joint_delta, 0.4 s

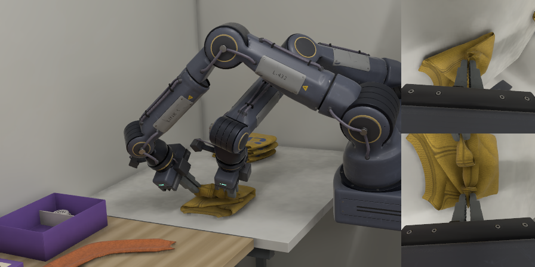R joints -47 88 24 54 -63 95 77, 409 179 832, 26 -55 -79, 1 -82 57, 6. L joints 3 60 -22 71 36 78 -37, 517 182 831, -25 -66 -71, 0 -73 68, 3. Torso joints 500. Base. Camera -308 1589 1362, 48 -85 -23, -87 -48 -5

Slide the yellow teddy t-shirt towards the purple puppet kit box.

R478547488437498523480501 L517517502488499498487497
